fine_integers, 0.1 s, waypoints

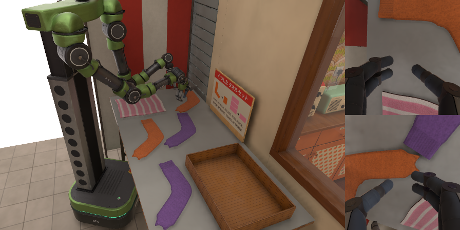R 503 324 889, -3 14 -99, -48 -87 -11, 29, tips 0 -24 145, 12 23 147, -12 23 147. L 406 497 886, 8 37 -93, 49 -82 -29, 30, tips 0 24 145, 12 -23 147, -12 -23 146. Base. Camera 688 -1144 1713, -14 82 -55, 98 19 4
50295,32372,88883,-29166,7465,909,2930,0,-2386,14532,1151,2254,14665,-1152,2254,14665,40637,49670,88571,-26958,-6870,-2404,2968,0,2381,14534,1151,-2318,14685,-1152,-2277,14647,0,0,0

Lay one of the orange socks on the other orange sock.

50188,33260,85874,-29584,7445,631,2953,0,-2378,14522,1151,2345,14678,-1152,2345,14678,45549,57309,85684,-28477,-7304,-1636,3091,0,2395,14503,1152,-2369,14639,-1151,-2310,14656,-4,3,-1
